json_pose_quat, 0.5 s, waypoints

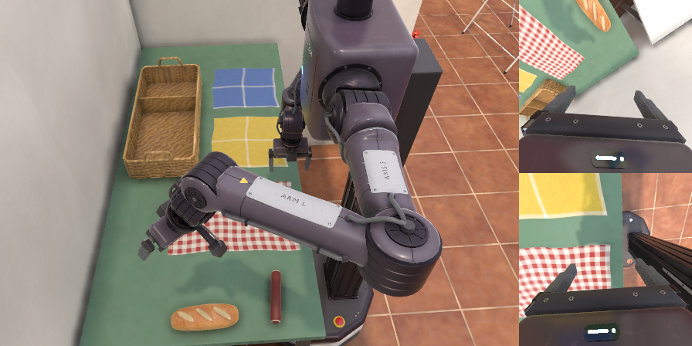R 138 -120 102, 0 0 -100, -100 0 0, 110. L 456 328 413, 41 -22 -89, 68 72 14, 110. Base. Camera 284 781 1149, -3 -64 -76, -100 5 0
{"right": {"position": [0.138, -0.120, 0.102], "rotation": [0.001, 0.708, -0.706, -0.001], "gripper": 0.110}, "left": {"position": [0.456, 0.328, 0.413], "rotation": [0.237, 0.376, 0.896, -0.022], "gripper": 0.110}, "base": [0.000, 0.000, 0.000]}

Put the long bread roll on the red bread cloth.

{"right": {"position": [0.138, -0.121, 0.102]}, "left": {"position": [0.526, 0.271, 0.330], "rotation": [0.359, 0.487, 0.781, 0.154]}}
